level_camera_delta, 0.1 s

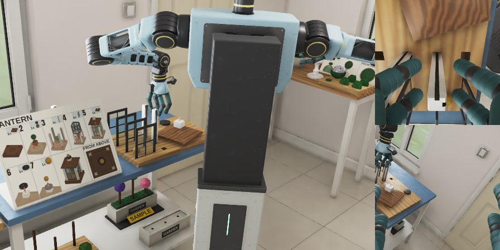R 510 432 1816, -94 12 33, 25 -43 87, 112, tips 19 -66 131, 19 66 131, -19 66 131, -19 -66 131. L -83 709 1741, 2 100 2, 67 0 -74, 32, tips 19 24 131, 19 -24 131, -19 -24 131, -19 24 131. Base. Camera 879, 2 41 91, 100 -5 0

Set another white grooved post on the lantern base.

R500500500 L500500500500500500489t500495500i500506500m500505500r500495500 B500500500
